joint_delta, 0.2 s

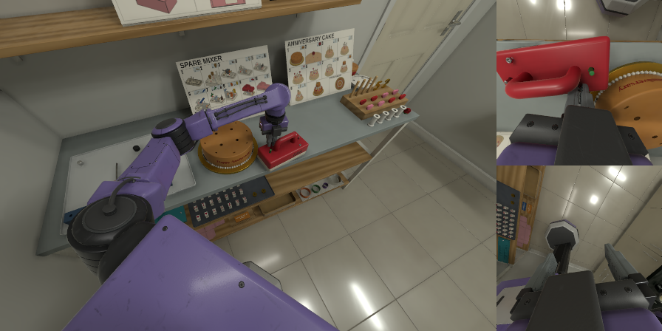R joints 162 74 58 118 8 -152 110, 341 -319 375, 0 0 -100, 0 -100 0, 94. L joints 69 37 114 80 -68 -120 -57, 585 214 80, 0 0 -100, -69 72 0, 7. Torso joints 780. Base. Head 31 55. Camera 112 37 625, 49 29 -82, 52 -86 0

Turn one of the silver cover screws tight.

L500500500500500500500515 B500500500 E499500
